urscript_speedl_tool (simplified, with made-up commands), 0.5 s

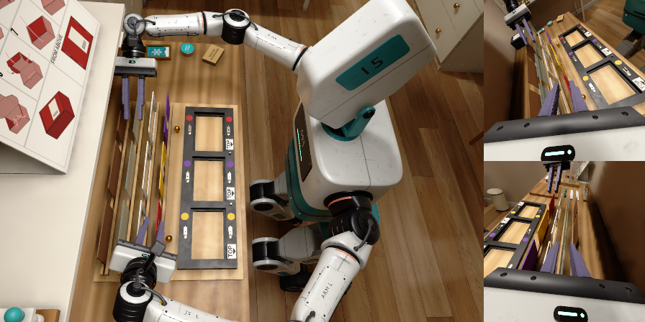R -229 882 622, 3 53 -85, -100 0 -4, 27. L -131 873 288, -2 63 78, 95 25 -18, 26. Base. Camera 1018, 9 87 48, 99 -10 0

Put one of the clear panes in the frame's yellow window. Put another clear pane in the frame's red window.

right: speedl(in_tool([0.000, 0.000, 0.000, 0.00, 0.00, 0.00]), a=5)
right: rq_move(202)
left: speedl(in_tool([-0.010, -0.132, 0.062, 0.09, 0.19, -0.54]), a=5)
left: rq_move(203)
set_base([0.000, 0.000, 0.000])
